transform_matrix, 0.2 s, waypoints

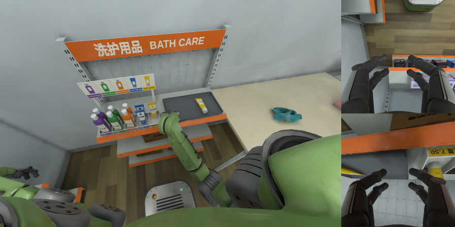R 520 -103 72, 69 -18 -70, 17 98 -8, 48, tips 18 -32 146, 18 32 147, -18 32 146, -18 -32 147. L 285 596 76, 0 0 -100, -100 0 0, 42, tips 19 29 146, 18 -29 147, -18 -29 146, -18 29 147. Base. Camera 103 -14 669, 58 -13 -80, -21 -98 0
right matrix: -0.706 0.165 0.689 0.520 0.058 0.983 -0.176 -0.103 -0.706 -0.084 -0.703 0.072; gripper: 0.048; thumb: 0.018 -0.032 0.146; index: 0.018 0.032 0.147; middle: -0.018 0.032 0.146; ring: -0.018 -0.032 0.147
left matrix: -0.005 -1.000 0.004 0.285 -1.000 0.005 -0.003 0.596 0.003 -0.004 -1.000 0.076; gripper: 0.042; thumb: 0.019 0.029 0.146; index: 0.018 -0.029 0.147; middle: -0.018 -0.029 0.146; ring: -0.018 0.029 0.147
base: 0.000 0.000 0.000

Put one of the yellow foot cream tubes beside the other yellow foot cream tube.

right matrix: -0.888 0.133 0.441 0.553 0.073 0.986 -0.150 -0.188 -0.455 -0.101 -0.885 0.072; gripper: 0.047; thumb: 0.018 -0.031 0.146; ring: -0.018 -0.032 0.146
left matrix: -0.008 -1.000 -0.002 0.285 -1.000 0.008 -0.006 0.596 0.006 0.002 -1.000 0.076; gripper: 0.043; index: 0.018 -0.030 0.147
